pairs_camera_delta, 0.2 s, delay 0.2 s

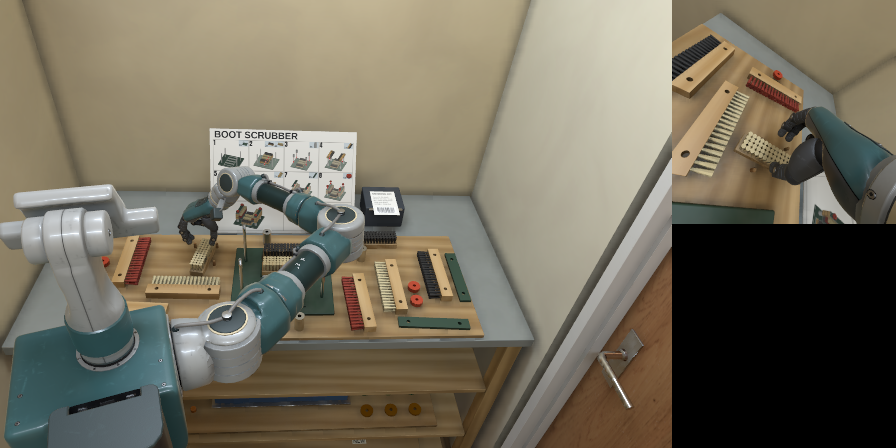R -355 41 1320, -7 76 64, -99 -14 7, 42, tips 15 19 125, 24 75 125, 6 76 125, -10 40 66, -21 39 60. Base. Camera 996, 7 -76 -64

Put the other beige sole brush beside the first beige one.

position x=-1 y=+7 z=+5 rotation rx=+0.0 ry=-0.2 rz=-0.1 grip=+1 thumb thumb_x=+0 thumb_y=+0 thumb_z=+0 middle middle_x=+0 middle_y=-1 middle_z=+0 ring ring_x=+0 ring_y=+0 ring_z=+0 little little_x=+0 little_y=+0 little_z=-1 | base forward=+0 left=+0 turn_left=+0.0
